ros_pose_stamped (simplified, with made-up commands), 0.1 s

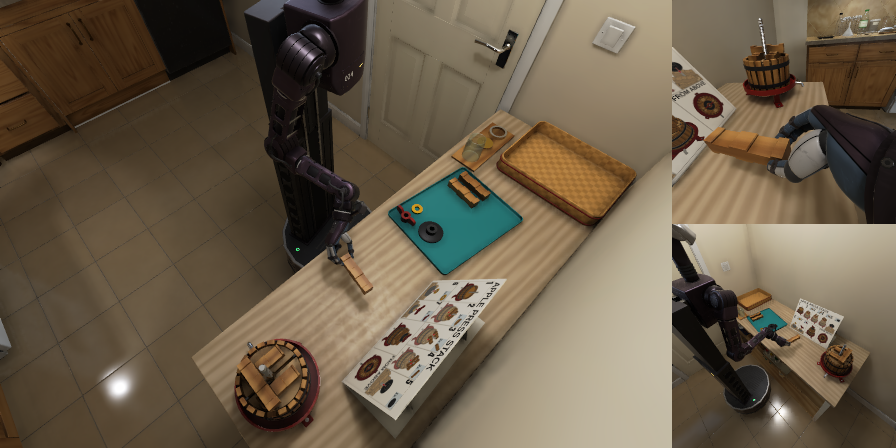R 331 -359 105, 65 -27 -71, -37 -93 0, 24, tips 13 20 104, 20 57 105, 6 57 105, -8 36 47, -18 35 43. Base. Camera 594 -757 1066, -32 43 -85, 82 57 -2
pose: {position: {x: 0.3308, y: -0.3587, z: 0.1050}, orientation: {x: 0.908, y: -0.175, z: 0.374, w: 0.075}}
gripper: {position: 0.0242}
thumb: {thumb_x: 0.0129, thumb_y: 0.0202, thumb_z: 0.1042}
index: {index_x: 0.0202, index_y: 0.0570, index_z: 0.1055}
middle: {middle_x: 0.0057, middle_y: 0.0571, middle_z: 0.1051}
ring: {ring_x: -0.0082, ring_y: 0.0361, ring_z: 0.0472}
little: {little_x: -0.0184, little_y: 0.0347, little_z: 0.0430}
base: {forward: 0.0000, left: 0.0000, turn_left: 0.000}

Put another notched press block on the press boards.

pose: {position: {x: 0.3255, y: -0.3637, z: 0.1117}, orientation: {x: 0.907, y: -0.175, z: 0.375, w: 0.074}}
gripper: {position: 0.0092}
thumb: {thumb_x: 0.0158, thumb_y: 0.0482, thumb_z: 0.0934}
index: {index_x: 0.0181, index_y: 0.0413, index_z: 0.1002}
middle: {middle_x: 0.0049, middle_y: 0.0435, middle_z: 0.0998}
ring: {ring_x: -0.0083, ring_y: 0.0363, ring_z: 0.0471}
little: {little_x: -0.0181, little_y: 0.0347, little_z: 0.0429}
base: {forward: 0.0000, left: -0.0001, turn_left: 0.000}
